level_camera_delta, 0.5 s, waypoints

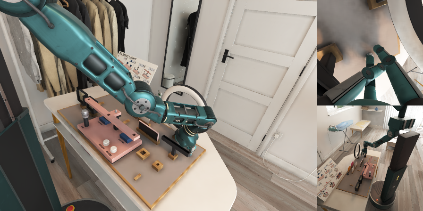R 197 556 564, 24 93 28, 97 -25 -2, 30, tips 0 35 135, 15 9 162, -15 9 162. Base. Camera 595, 6 51 86, 99 -11 0

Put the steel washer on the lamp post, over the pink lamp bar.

R508500486500500500501t500500500i500500500m498501500 B500500500
